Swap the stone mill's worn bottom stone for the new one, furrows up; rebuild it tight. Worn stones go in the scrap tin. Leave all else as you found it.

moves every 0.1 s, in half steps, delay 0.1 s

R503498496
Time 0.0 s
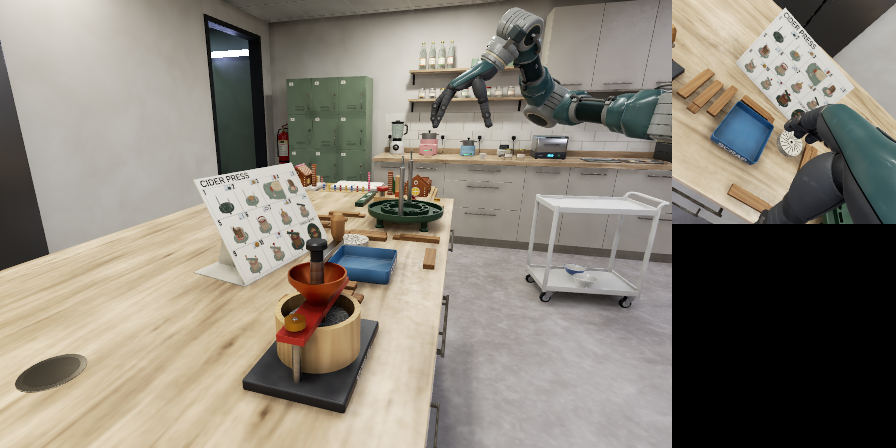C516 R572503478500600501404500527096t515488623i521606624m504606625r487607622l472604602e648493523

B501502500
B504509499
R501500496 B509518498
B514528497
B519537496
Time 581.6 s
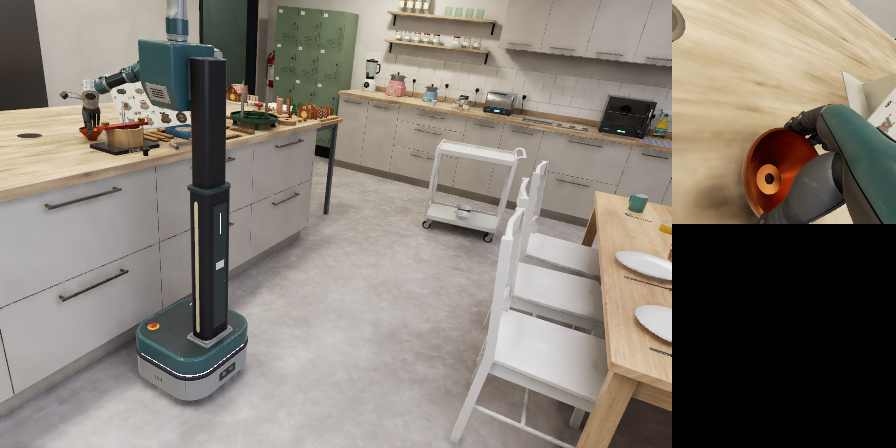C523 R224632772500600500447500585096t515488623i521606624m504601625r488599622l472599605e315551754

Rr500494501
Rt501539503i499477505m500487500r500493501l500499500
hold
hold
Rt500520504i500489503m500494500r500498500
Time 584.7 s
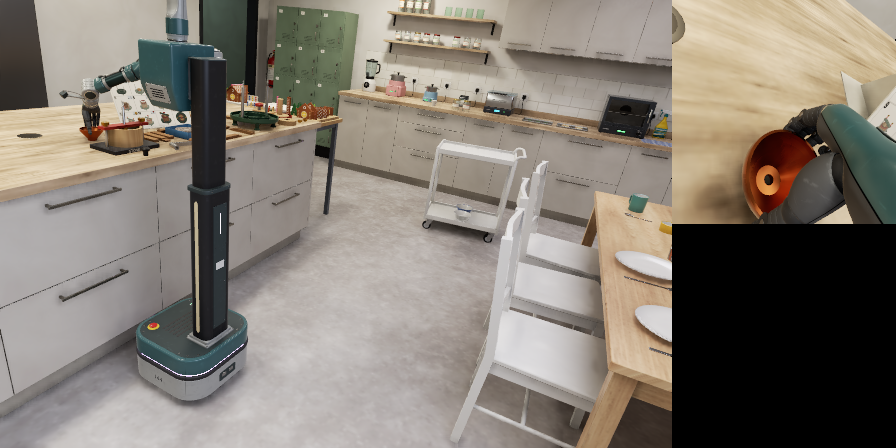C523 R224631772500600500447500585096t516489623i521599625m504601625r488599622l473592608e315550754

Rt500533503i500482503m500491501r500496501
Rt501537502i500480502m500490500r500495501
Rt501538503i500476501m500485500r500495501l500499500
Rt500539503i499475501l500496502
Ri499477500m500485499
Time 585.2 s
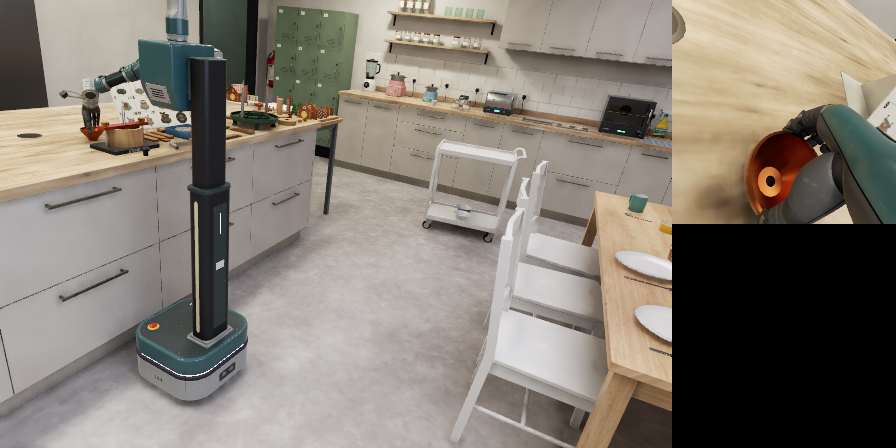C523 R224631772500600500447500585090t516493624i521597626m504599626r487598622l472595607e315550754

Ri499478500
R502496496
R506482496
R510460494502498500500
R522432491502494500500
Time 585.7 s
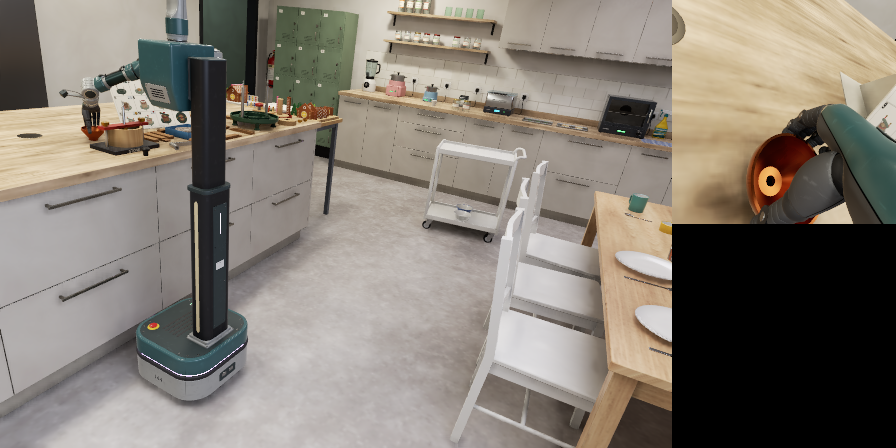C523 R224629772500600500447500585088t516493625i520595625m504599625r487598622l472592608e315549755

R535412484500490500500
R543402482498490500500
R543400480500488500500t498537502i500480501m500486500r502495500e540426540
R541402480500486500500e542428534
R541402478500484498500e545434530
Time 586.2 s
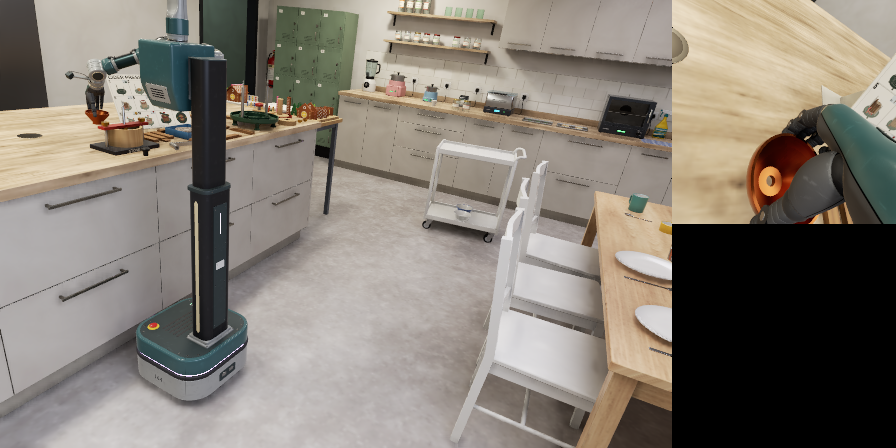C523 R233607769499600501439499580088t516493625i521595625m504599625r487598622l472592608e325533766

R545404478498484498500r501494501e551442530
R551406476500484498500
R561416473500484500500
R572428467500484500500
R582442464500486498500e569468529
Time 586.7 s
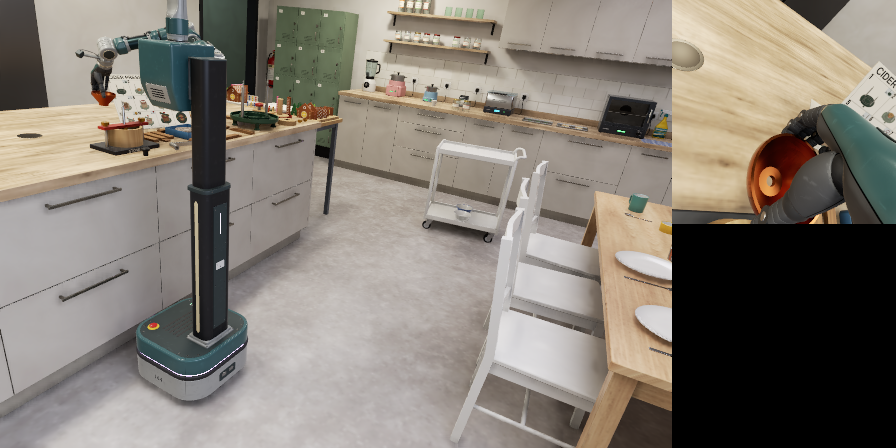C523 R246585763499600501429499570088t515493625i521595625m504599625r487598622l472592608e338517774

R588456460500486498500e569470525
R590472458500488498500e567478523
R588486460498488498500e565490523
R572496469498492498500e551498518
R549500478
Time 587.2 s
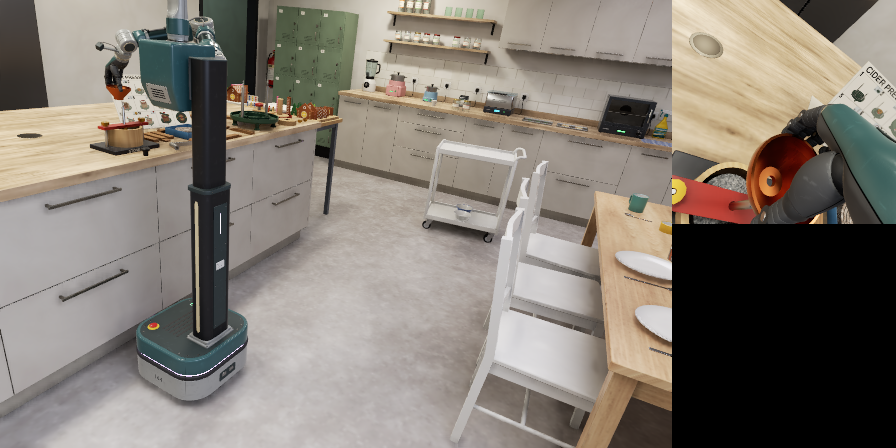C523 R267577754500600500421500562088t515493625i521595625m504599625r487598622l472592608e356511781

R523500487500498498500
hold
hold
hold
hold
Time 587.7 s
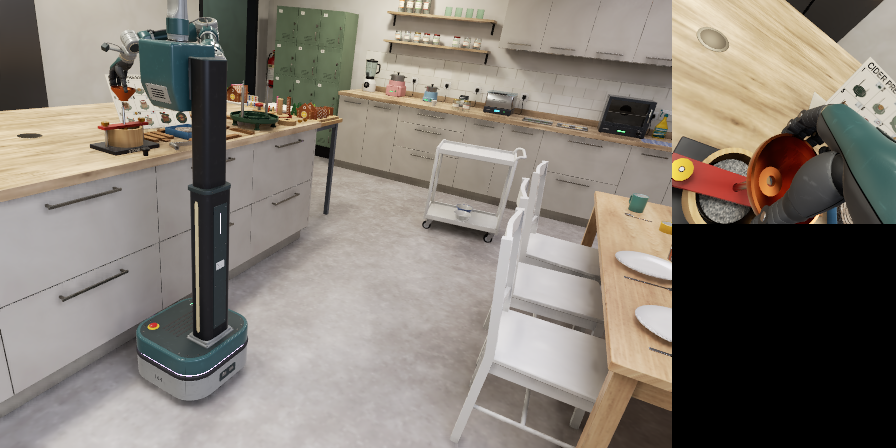C523 R272577753501600500421500561088t515493625i521595625m504599625r487598622l472592608e360511782

hold
R494502494502500494500
R486506489503500488500
R488516489503500488500
R494522492
R502530496
R504534498t499536502
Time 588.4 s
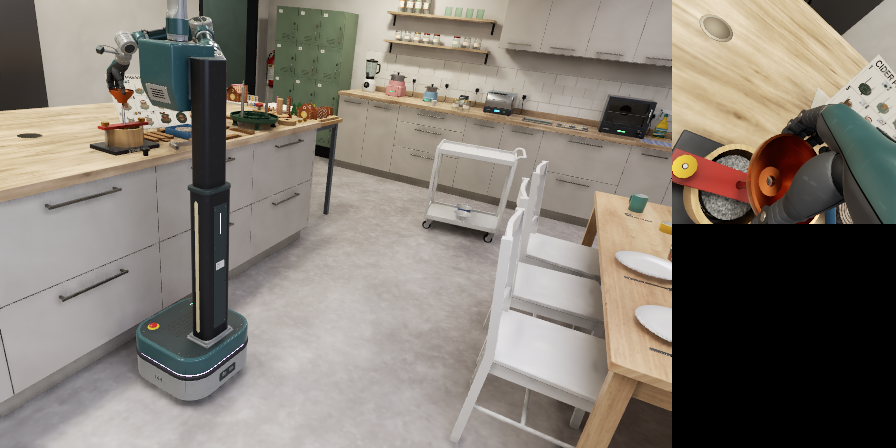C523 R270580752507600501421505561088t515493625i521595625m504599625r487598622l472592608e355511781

R504546498e492520504
R500554496e486522501
R500562496e484528501
R500560496e486530503
R502550496e490526504
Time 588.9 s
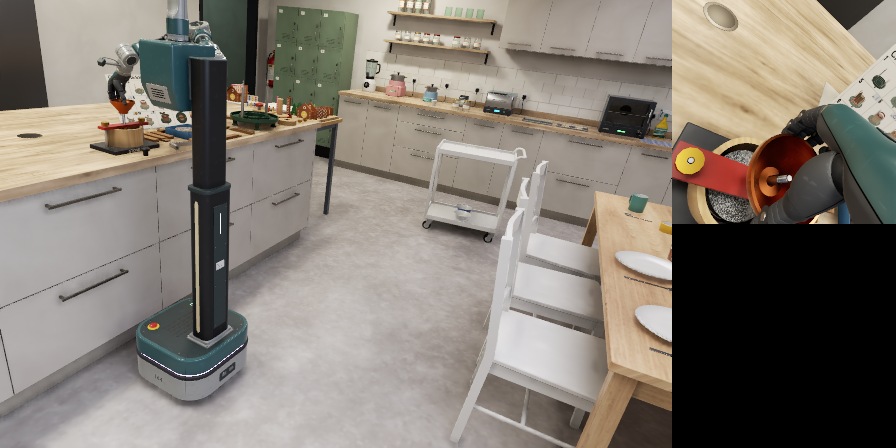C523 R270595752507600501421505561088t515493625i521595625m504599625r487598622l472592608e351518781

R502536496e492520502
R502524496e496514502
R500518498e494512500
R500510498
hold
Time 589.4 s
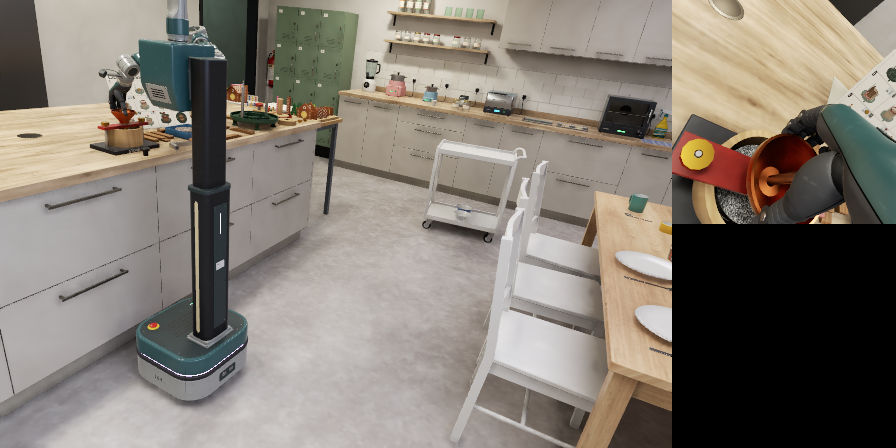C523 R270603752507600501421505561088t515493625i521595625m504599625r487598622l472592608e349521781

hold
R502496496
R502498496t499526503i499486501m500489500r501495501
Rt500509502i500495501m500496501r500498500
Rt500499500i500501500m500501500r500501500
Rt500499500i500501500m500501500l500501499
Rt500499500i500502500m500502500r500502500l500502499
Rt500499500i500502500m500502500r500503500l500504499
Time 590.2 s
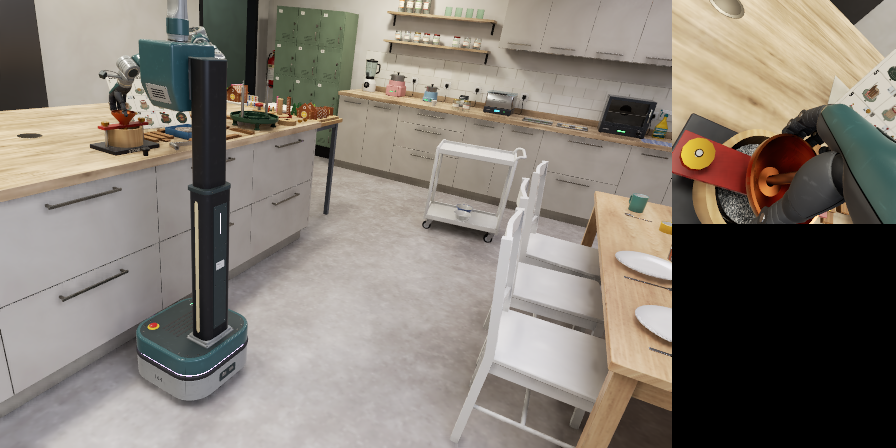C523 R270603752507600501421505561093t516491624i521597625m504600625r487599622l472591608e349521781

Rt500495498i500506500m500506500r500506500l500505498
Rt499489495i500513496m500511497r500512497l500512494
Rt499486492i500517492m500515493r501512495l500519488
Rt501488493i500513492m500512493r501510494
Rt498495496i500508494r500508495
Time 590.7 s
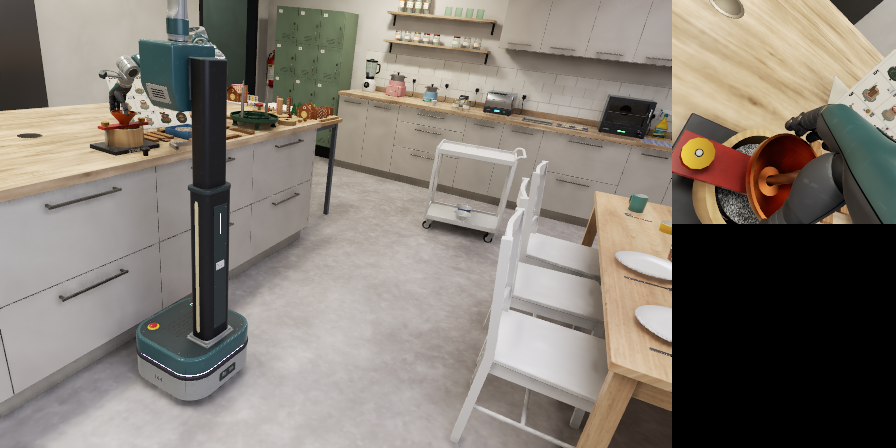C523 R270603752507600501421505561096t515481620i521610623m504611623r487611620l472604602e349521781

Rt500499499l500505496
hold
hold
R500482496
R500464496
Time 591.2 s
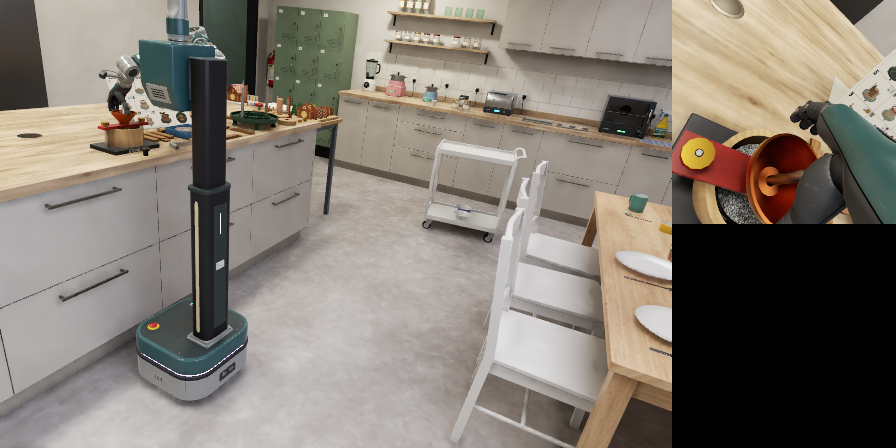C523 R270603752507600501421505561096t515476616i521618617m504618618r487619615l472615594e349521781

R500440498
R502430498e518466499
R500438496e516470499
R500456496e508478496
R500478496
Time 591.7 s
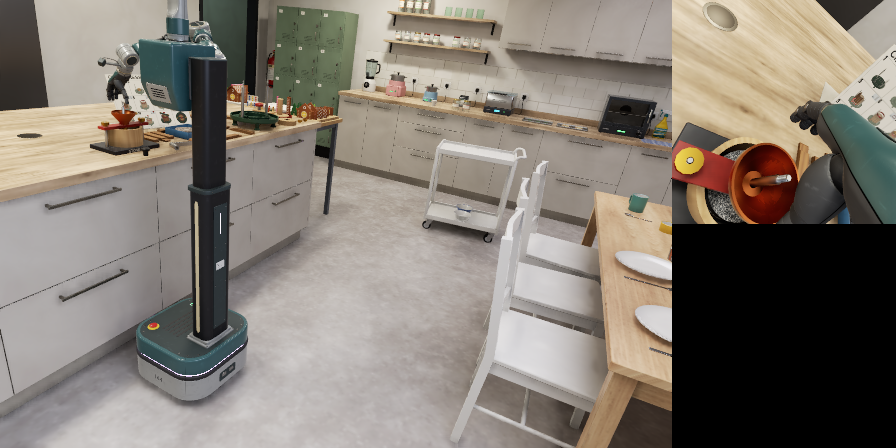C523 R270590752507600501421504561096t515476616i521618617m504618618r487619615l472615594e353515781

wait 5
R500500496
hold
R500500498
hold
hold
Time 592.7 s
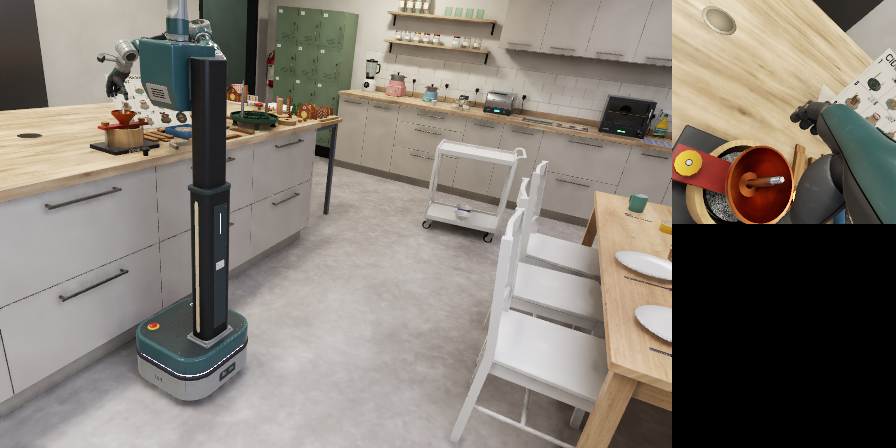C523 R270588752507600501421505561096t515476616i521618617m504618618r487619615l472615594e353514781

hold
Rt500501501i501498502m500499501r500499500
Rt500504503i501495504m501496502r500481503l500492506
Rt500508505i502490506m502492505r501439492l502462513
Rt500510506i502489506m502490506r502426465l506432495
Rt501508504i502493504m501492505r502446449l507435463
Rt500505502i501497502r502480460l503464456
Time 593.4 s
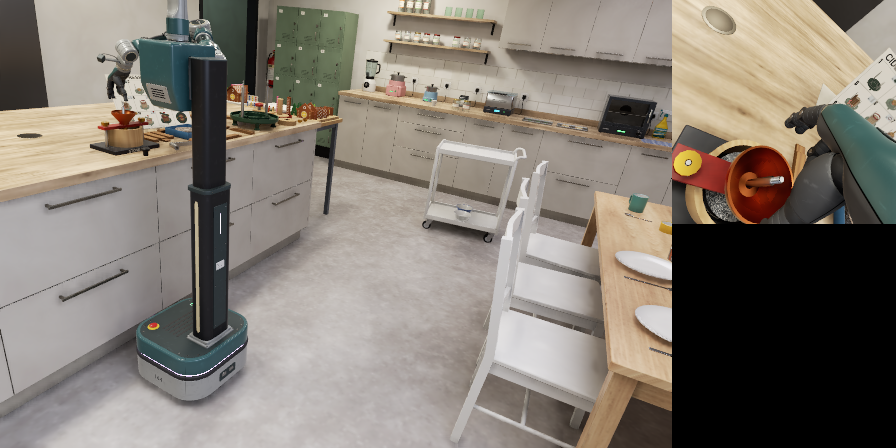C523 R270588752507600501421505561096t515484622i523608623m506610624r489549596l477560601e353514781

Rr501497483l501492471
Rr500500495l500500489
R502496496t500508502i500497501m500497500r500500498l501500495
R510486500t500513501i500492501m500491500l501500497
R522474509498502500500t500516501i500488501m500488500
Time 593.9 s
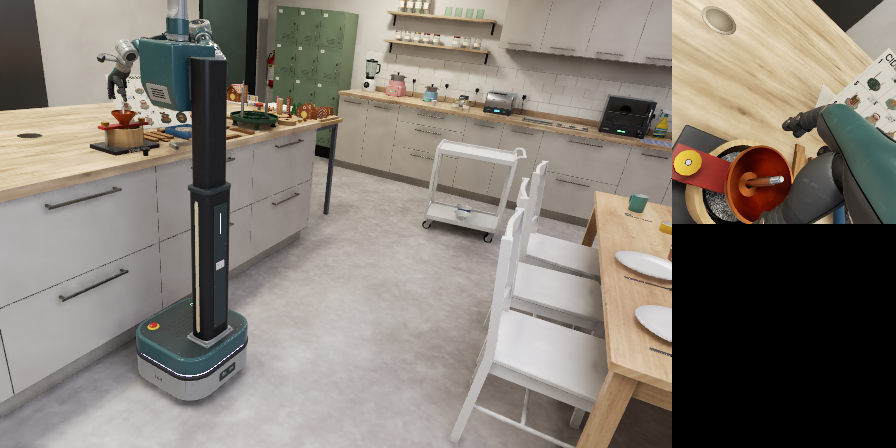C523 R270587752507600501421505561096t515491624i524603625m506605625r490540566l478539560e353514781

R547478528498504500500t500512500m500488500
R574488548496506498500t499512500m500488500
R593500558496508498500t499513500i500494499m500488500e609518529
R601504563496510498500t500513500i500491499m500488500e619524524
R599516561496510496500t500511500i500490500m500488500e621536520
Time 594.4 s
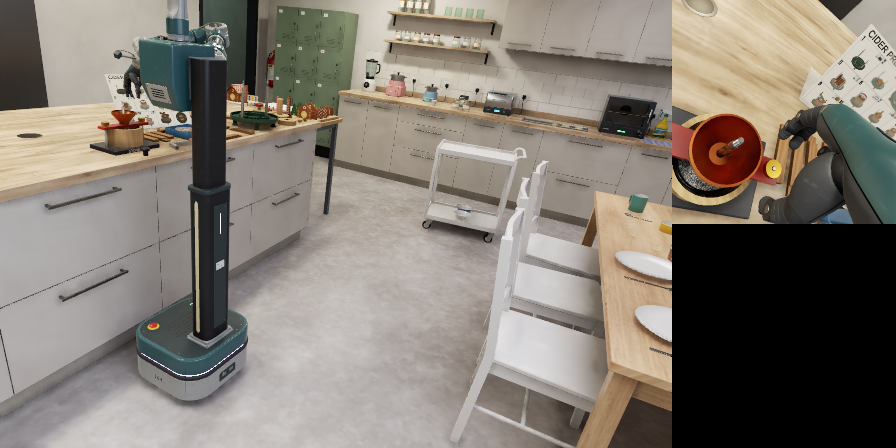C523 R286584763507600498424507565059t515513624i524589626m506586625r490540566l479539560e370515786

R595532559494510496500t500509500i500489500m500488500e616548511
R586552554494510496500t500508500i500488500m500488500e608562507
R580568550496510498500t500501500i500488500m500495500e594568498
R572582543496510498500t500502500i500495500m500495500e580564494
R564592539494510498500t500502500i500495500e568558491
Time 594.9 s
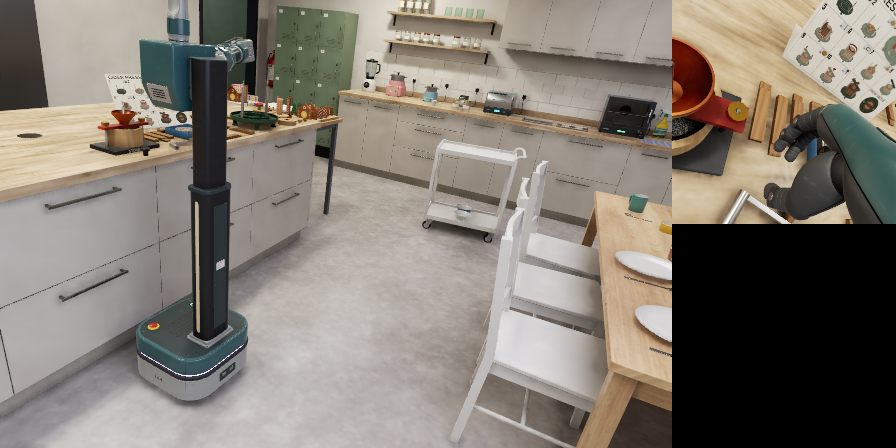C523 R309596778510599493430512571032t515524624i524572626m506570625r490540566l479539559e398527789

R558596537494510498500t501504499i500498499
R556600537496510498500t501515496i499492498m500493497r500500498l500500498
R556596535498508498500t500503500i500498500m500499500r500501500l500499500
R555588533498508498500t501510497i499495499m500495498r500500498l500500499
R543568526498506500500t499493502i501502501m500503502r500500501l500500501
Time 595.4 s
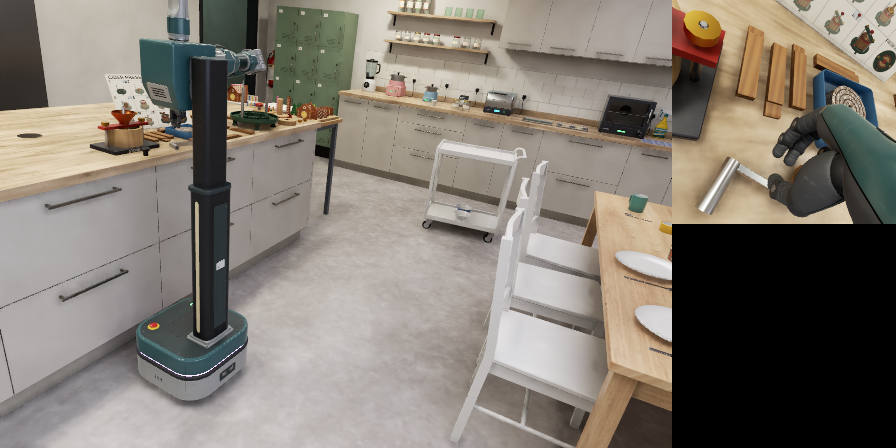C523 R325623789511599488437517576018t515533623i523566625m506565624r490540565l479539559e412539786

R527546515498504500500
R514522505t499492502
R504506500
hold
hold
hold
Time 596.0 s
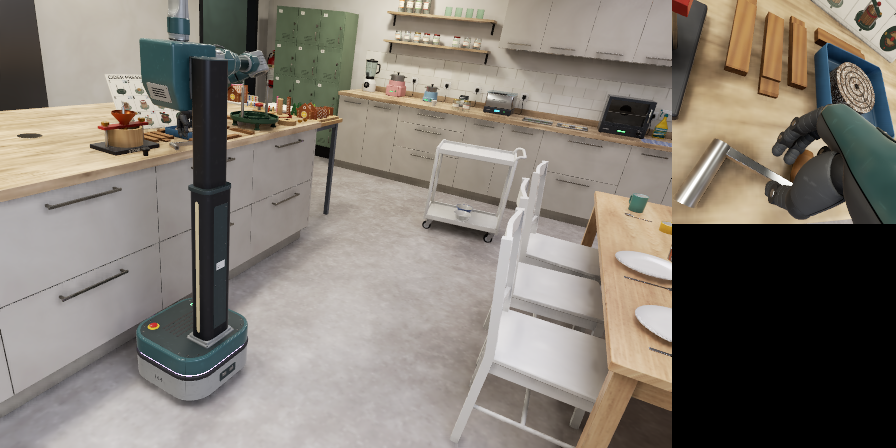C523 R329629791511598487438517577025t515527624i524567625m506567626r490540566l478539559e413540785

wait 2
R498498498
hold
R500498498
hold
R502500496
R504512496500498500500
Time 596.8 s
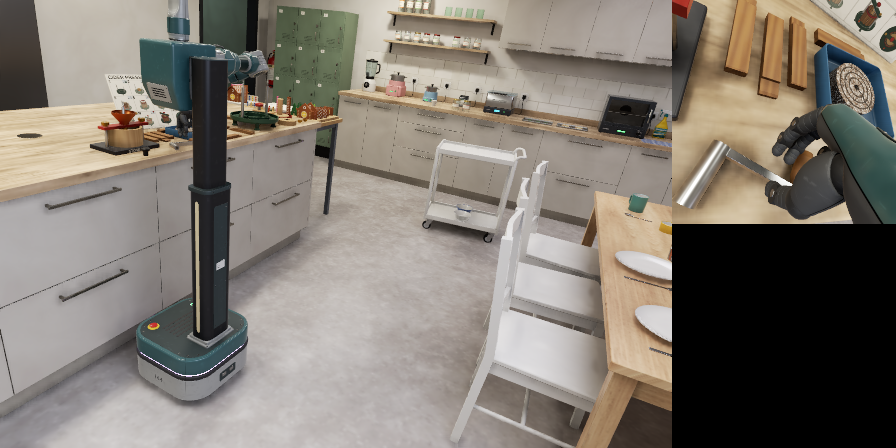C523 R329629792511598487438517577025t515527624i524567625m506567626r490540566l478539559e413540785

R508526496500496500500e504510496
R508534498
R506536498
R502530498
R502524496
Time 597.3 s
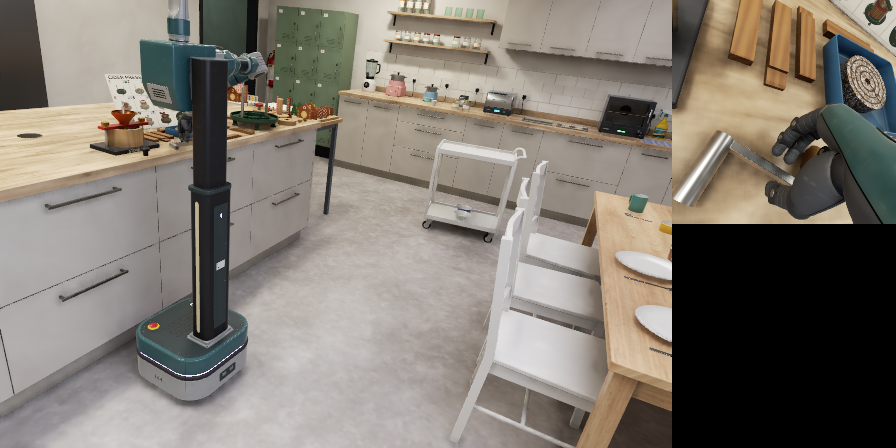C523 R330637791512598487437518575025t515527624i524567625m506567626r490540566l478539559e412541786

R502512498
hold
hold
hold
Rt500505500i500495500m500494500
hold
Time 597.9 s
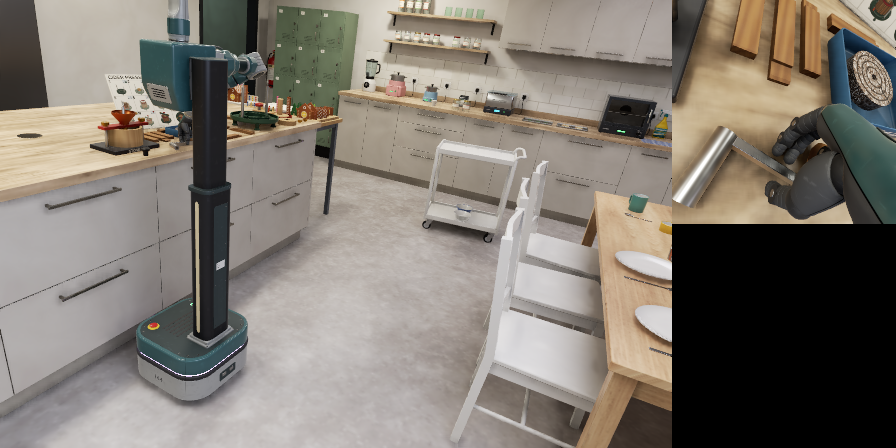C523 R330639792512598487437518575025t515527624i524567625m506567626r490540566l478539559e411542786

Rt500505500i500495500m500494500
Rt500504500i500495500m500494500
Rt500504500i500495500m500494500
Rt500504500i500495500m500494499
Rt500504500i499495500m500499499
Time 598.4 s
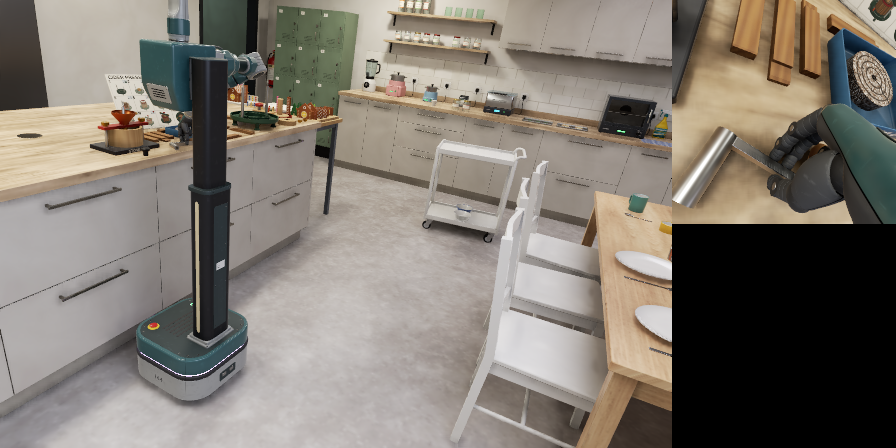C523 R330639792511598487437517575009t515534624i524559625m506558626r490540566l478539559e411542786

Rt500499500i499494500
Rt501508498i499496499m500495498
Rt503526489i497488494m499486493r500500498l501500498
Rt506541478i496482490m499480489r500500497
Rt507544474i496479489m499479488l501500497
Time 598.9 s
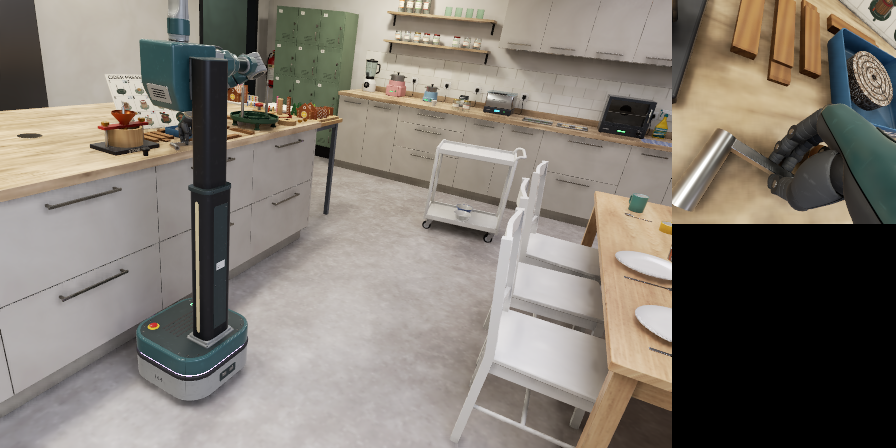C523 R330639792512598487437518575005t515535624i523555625m505555625r490540565l479539559e411542786

Rr500500497
Rr500500497l501500498
Rl501500498
Rr500500497l500500498
hold
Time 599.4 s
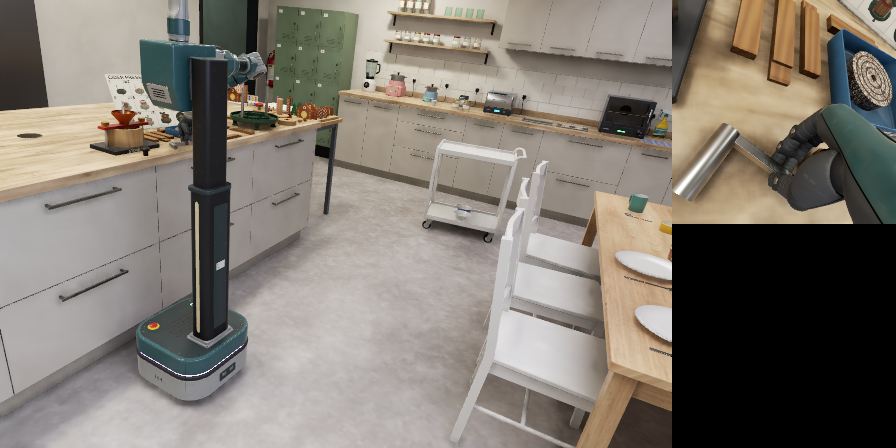C523 R330639792511598487437517575004t515536624i521556625m505554625r490540560l479539555e411542786

R500490498t506542475r500501497l500500498
R498472496502498502500
R488450491506496506500
R475430481513494513500t504540476i497476488m499479487r499501498l500501499
R459416474519490517500
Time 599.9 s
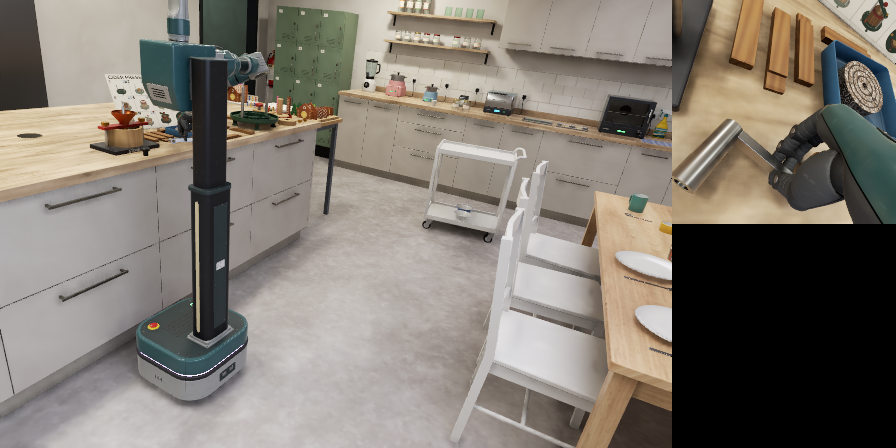C523 R328631791507599491434511575003t516538623i522557626m506555625r490541557l479540553e415541785

R449416468523488521500
R445418467527488525500i495478489m498478486r500502499l500501499
R445420467529486529500
R445420467529484531500
R448422465526484533500
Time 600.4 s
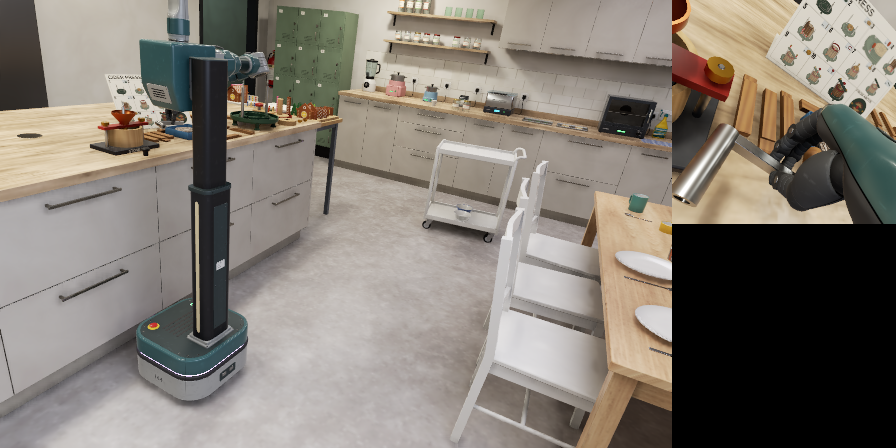C523 R315612785488599512428483567003t515538623i524556625m507556626r490543556l478541551e415541785

R448422465526484535500
R447422467526484535500m498477485l500501500
R447424467526484535500
R445424469524486537500e474498509
R445424469522486535500e472496509
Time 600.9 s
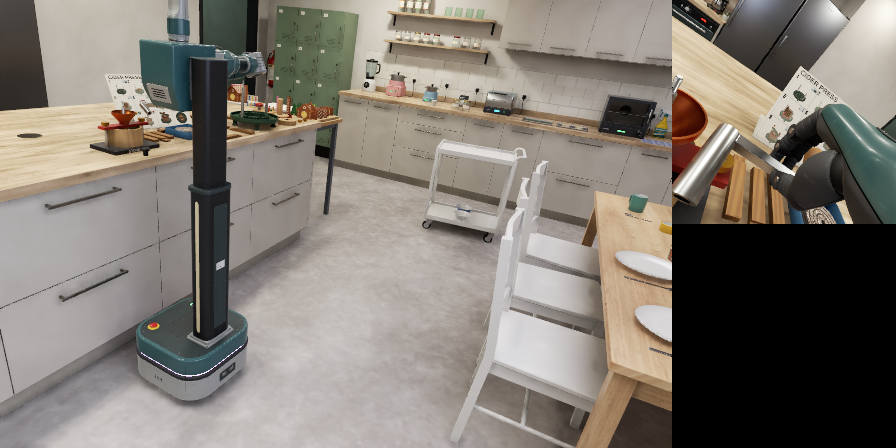C523 R300592777457585529430448549003t515538623i524556625m506556626r490543556l478542551e411541786

R445422469520486535500e472498509
R447424469519488531500e469498511
R449426472517488529500e464496508
R455436476513490523500
R469454481507494516500
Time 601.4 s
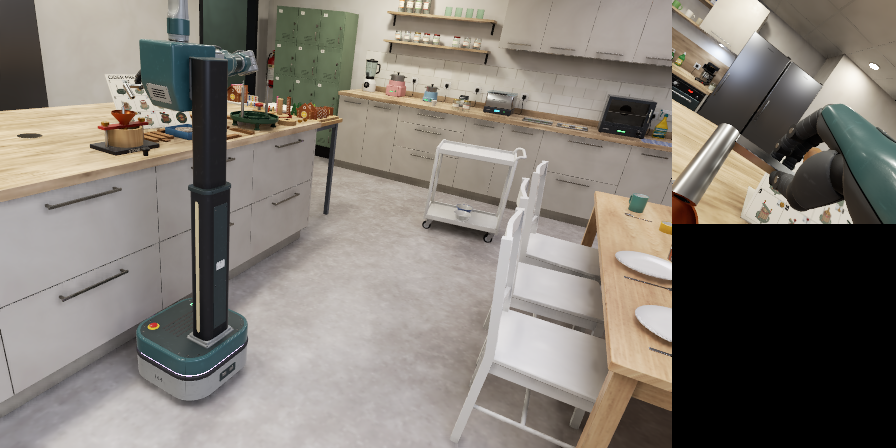C523 R284572770431564535444423530003t515538623i524556625m506556626r490543556l478542551e400540789

R483470487504498510500t504539477m499477484
hold
hold
hold
hold
R500498496
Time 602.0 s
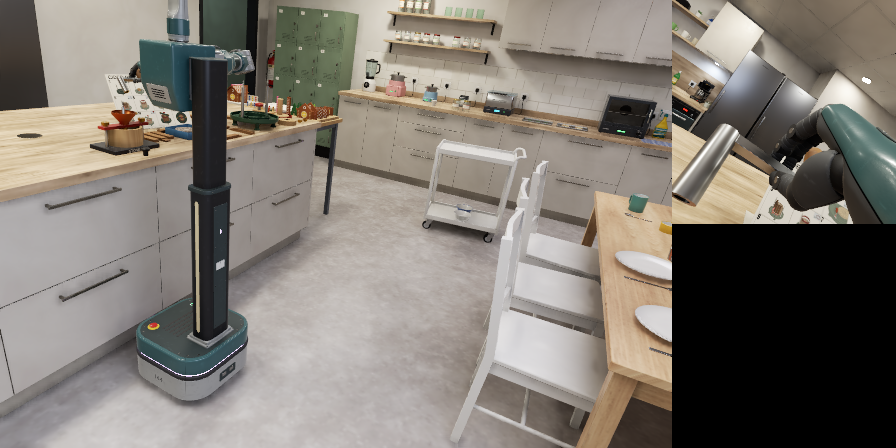C523 R282568769428560535447420528003t515538623i524556625m506556625r490543556l478542551e398540789

R500500496506500506500
R502504496513502519500
R506510496519502531500
R506512494522502537500
R506514494524502541500e468532502
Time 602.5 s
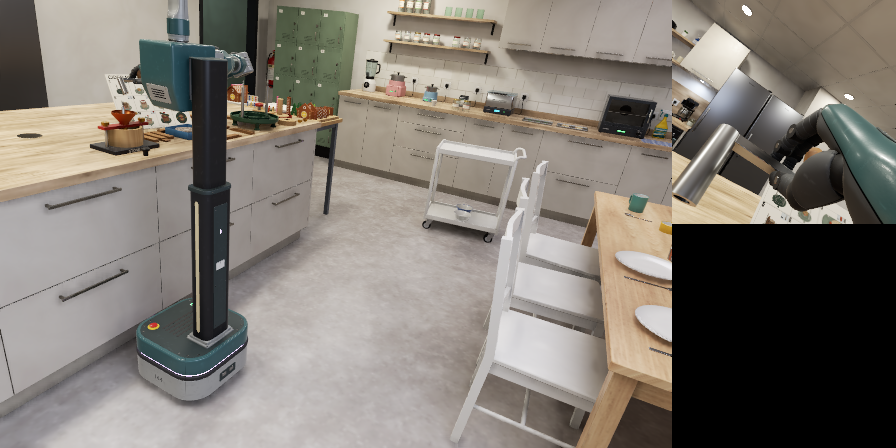C523 R282569769421545541460411521003t515538623i524556625m506556625r490543556l478542551e396543790

R504512494526502543500e458532502
R502514496526502541500
R502514496526502541500
R502516496522502537500
R502518496517500527500
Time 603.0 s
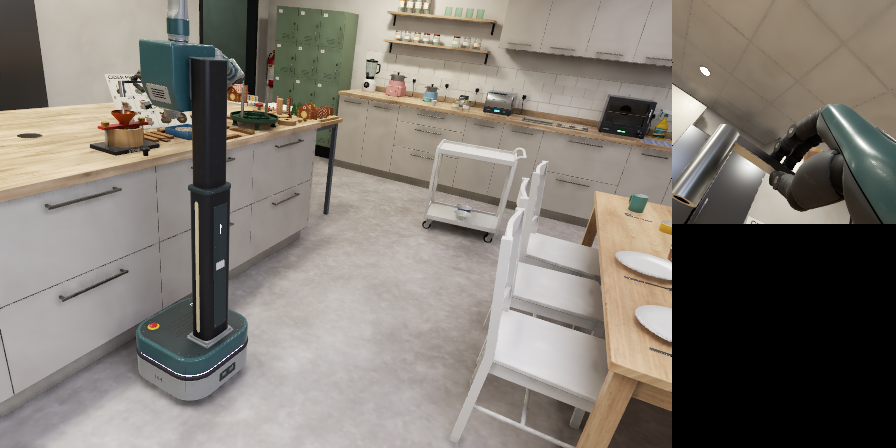C523 R283573769412502548497400499003t515538623i524556625m506555625r490543556l478542551e383554789

R502514496509500514500
R502506496
hold
Rt504539478m499476484
hold
R498500496502502500500
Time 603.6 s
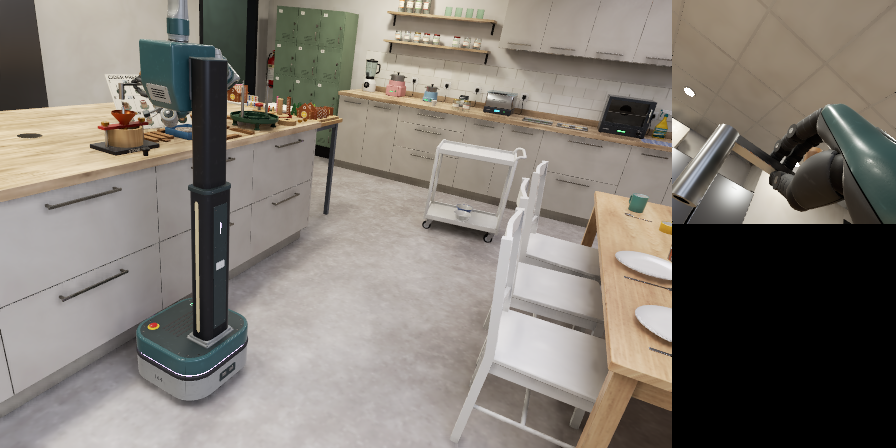C523 R283574769412494548504400495003t515538623i524556625m506555625r490543556l478542551e380557788

R496506494502504498500
R496512494502504498500
R498514494
R500516496500502500500
R500514496
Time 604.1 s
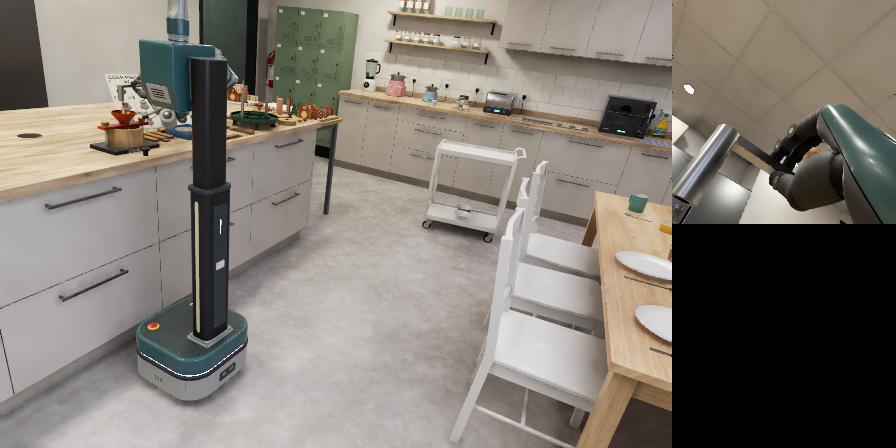C523 R282577769413494550503400494003t515537623i524556625m506555625r490543556l478542551e378559788

R502510496
R502506496
hold
hold
Rt502539478i495477488
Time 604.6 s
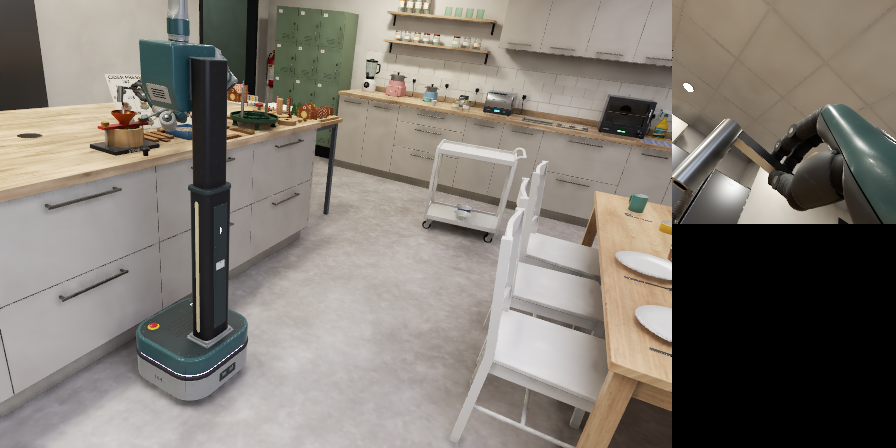C523 R282579769414495550503400494003t516537623i524557626m505554625r490543556l478542551e377560787

R500506496
R500518496
R500536496
R500546498e499536488
R502552496e501540486
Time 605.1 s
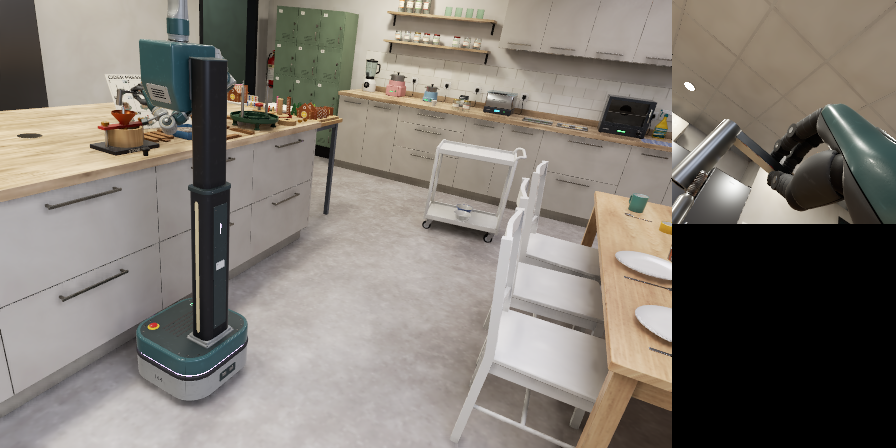C523 R282585768414495550503400494003t516536624i524556625m505553624r490543556l478542551e376562787

R504552496t501540477i495479489m499479485
R502546496
R500536496
R502528496e502522492
R502520496e508522492
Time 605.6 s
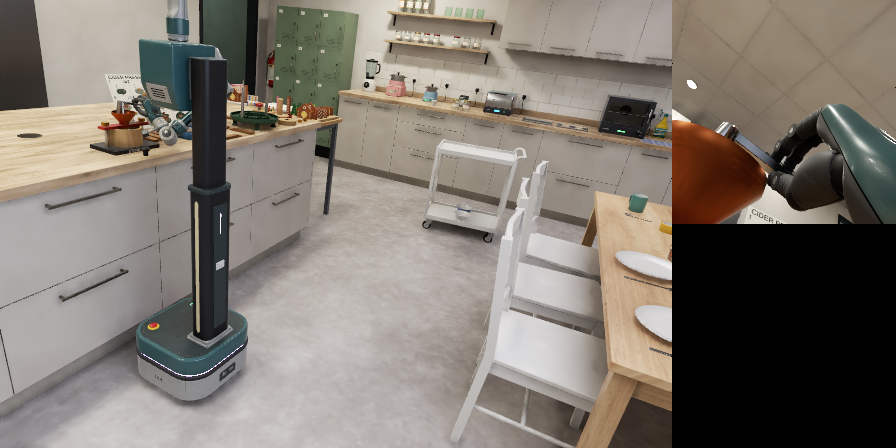C523 R282596768414495550503400494003t516536624i523556625m506553624r490543556l478542551e374571783

R504514496e508516494
Rt500540478i495477489m499480487
hold
hold
R500488496
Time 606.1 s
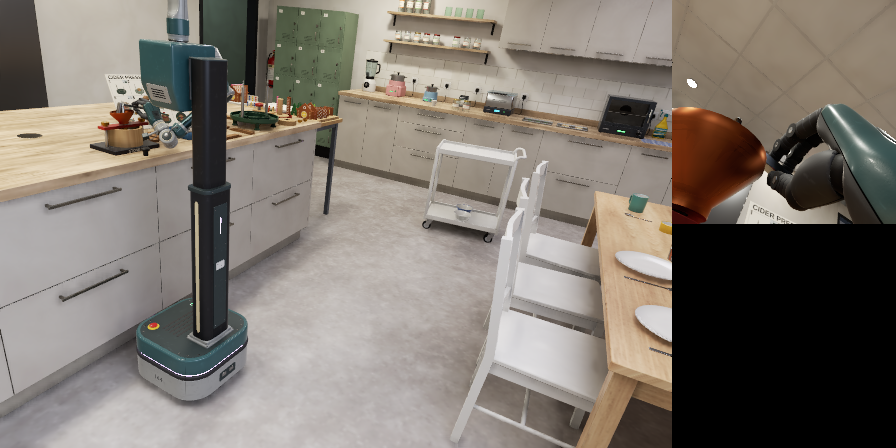C523 R282599769414495550503400495003t517536624i525557626m506553624r490543556l478542551e375574782

R502474496t499540477i494478489
R502466498
R502460498
R502452496
R502440496
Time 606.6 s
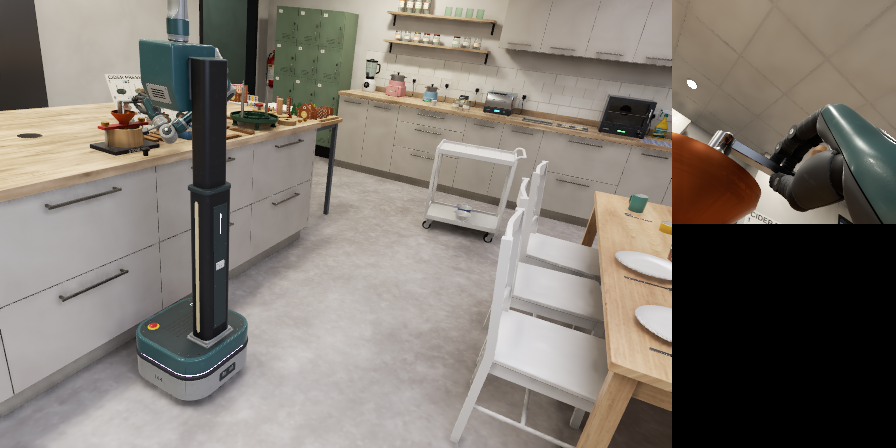C523 R282592769414495550502400494003t513536624i522554625m506554624r490543556l478542551e377571784

R502432496
R502430496t505541477i497482491m499477485e517464513
R500440496
R500454496
R500472496
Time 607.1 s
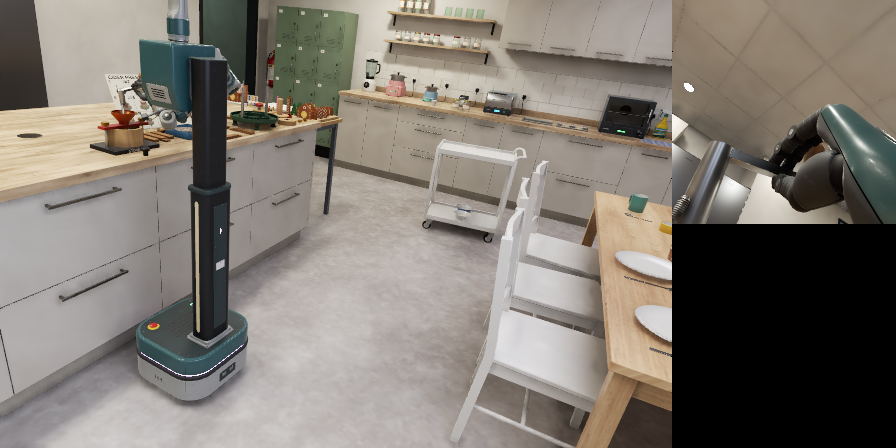C523 R282577769414495550502400494003t511536624i523553624m506555625r490543556l478542551e382564787

Rt506541477i497484491
hold
Rt507541477i498483491
Ri501480489m499477485
hold
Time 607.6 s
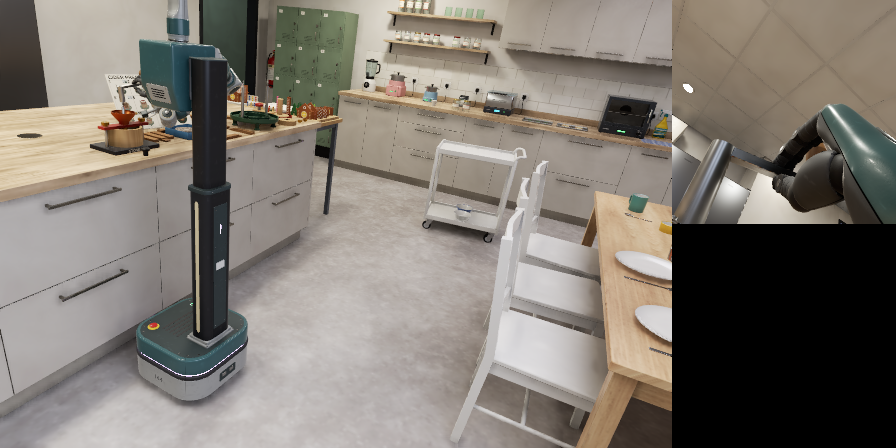C523 R282575769414495550503400494003t510536624i519553624m505555625r490543556l478542551e383562787

Ri499481490
Ri498483491
Rt508541477i498484492m498476484
Ri497485493
hold
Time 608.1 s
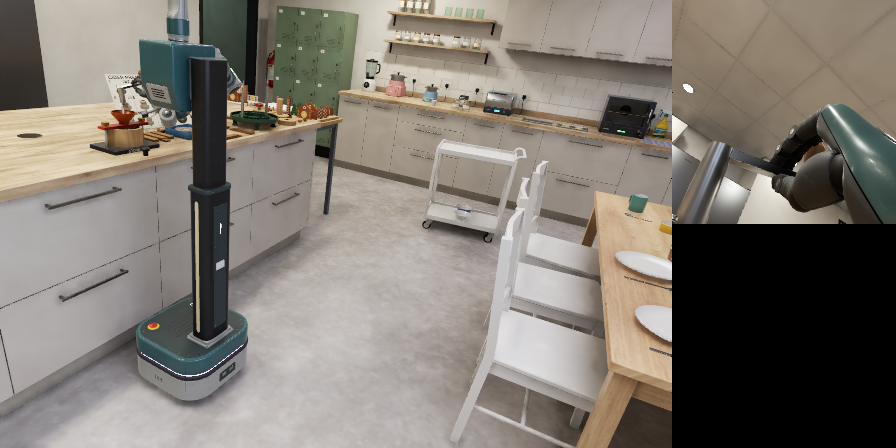C523 R282575769414495550503400494003t511536624i520553624m506555625r490543556l478542551e383562787

Ri500480490
R502492496i499481490
R502480496i498483491
R504478496494498502500i497486493
R506486494486496503500t508542477i496488494
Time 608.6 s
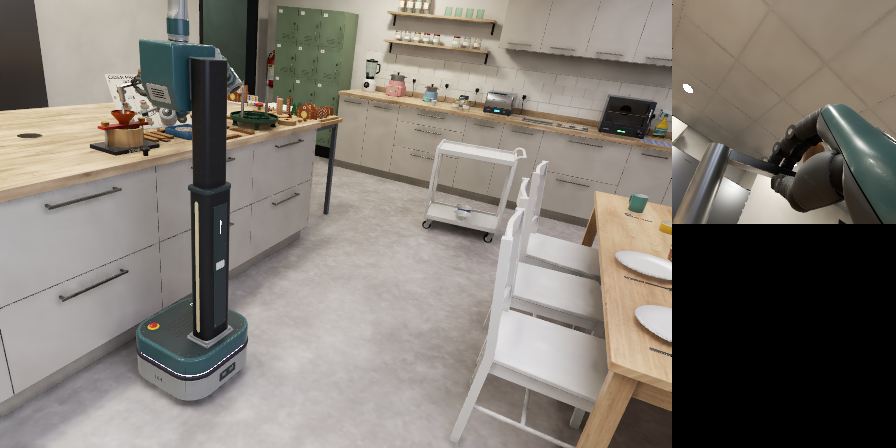C523 R282573768414495550503400494003t511535624i525551623m507555625r490543556l478542551e383562787

R508498492480496503500
R506502492480498503500
R506506494482498501500t509542476i497486493
R506510494486498501500
R506508496492498502500
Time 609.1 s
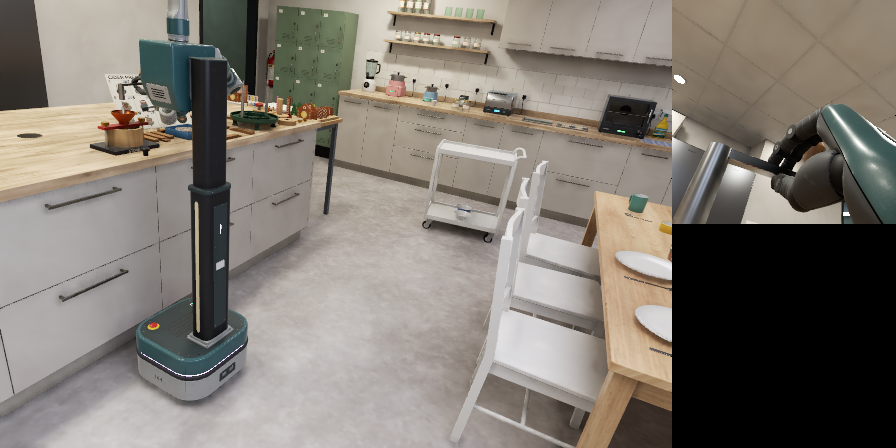C523 R284574768412501548504401511003t511535624i525552624m506555625r490543556l478542551e384562787

R502504496t510542476i495489495m498476483
hold
R500498496500500500500
Ri496485493m498477484
R502500496i496483492
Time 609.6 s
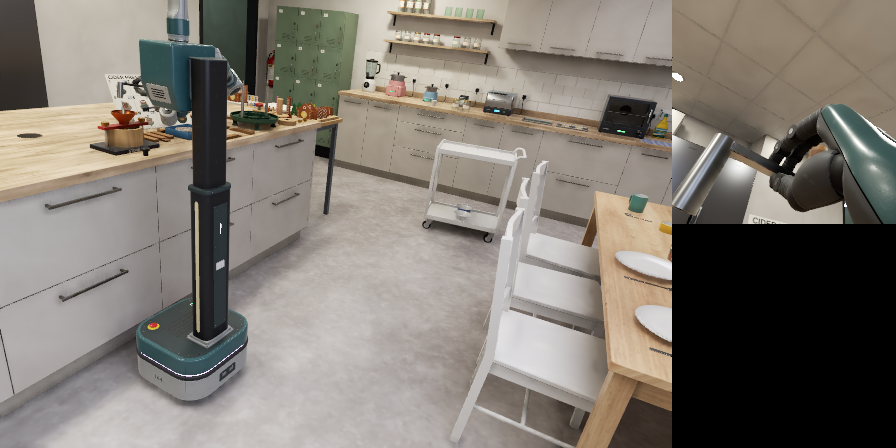C523 R284575768412502547505401514003t513536624i524554625m506554624r490543556l478542551e384563787

R502508496498500502500
R502514496e490504498
R502516496
R500514496
R502516496
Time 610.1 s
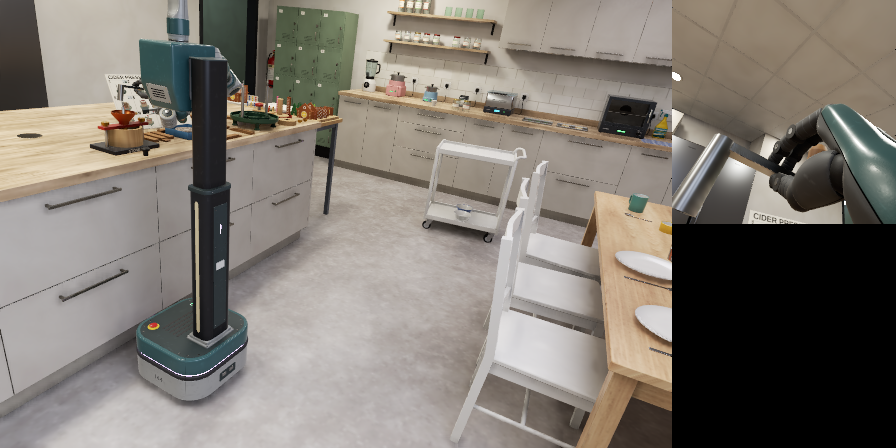C523 R284578767412502547506401515003t514536624i524554625m506554624r490543556l478542551e383564786

R502518496
R502522496
R500522496
R500520496
R500514496
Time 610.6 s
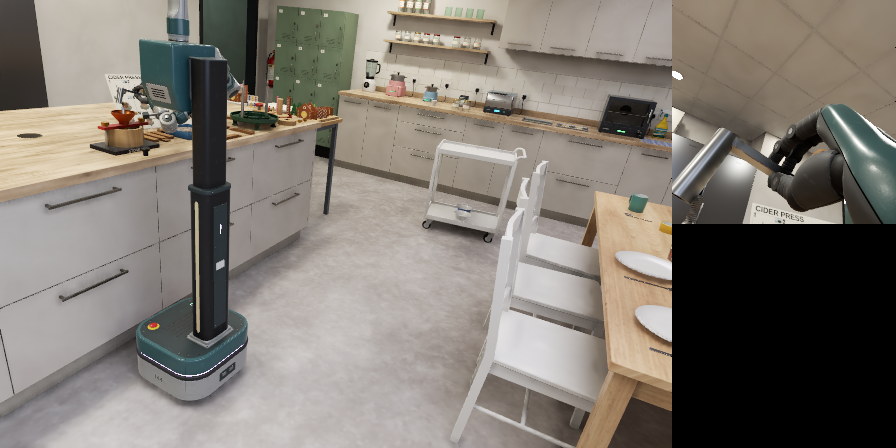C523 R284583767412502547506401515003t515535624i524554625m506553624r490543556l478542551e382567786

R502508496
R502500498
Rt507543475m498479486
hold
R500494498
R498488496
